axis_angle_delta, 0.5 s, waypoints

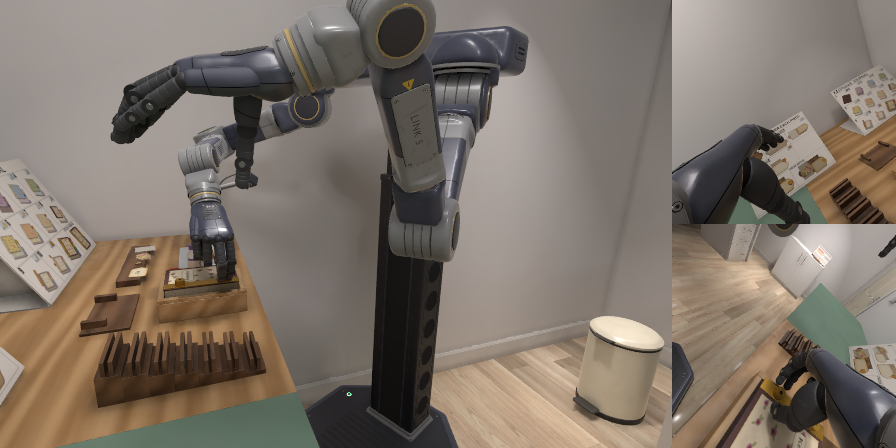R 430 -87 82, 1 -1 -100, 31 95 -1, 24, tips 15 27 124, 24 66 125, 7 67 125, -10 40 66, -21 39 60. L 599 177 338, 20 -45 -87, -73 52 -44, 96, tips 15 12 123, 21 -106 124, 4 -106 125, -13 -107 122, -28 -104 102. Base. Camera 781 568 371, -69 -67 -25, -70 71 2

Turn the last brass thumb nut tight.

right position: 0.0 0.2 0.1; rotation: 0.00 0.01 1.00 57.6; gripper: 2.4; thumb: 0.0 -0.1 0.0; index: 0.0 0.1 0.0; middle: 0.0 0.0 0.0; ring: 0.0 0.0 0.0; little: 0.0 0.0 0.0
left position: 0.0 0.0 0.0; rotation: 0.86 0.50 0.07 0.3
base: 0.0 0.0 0.0
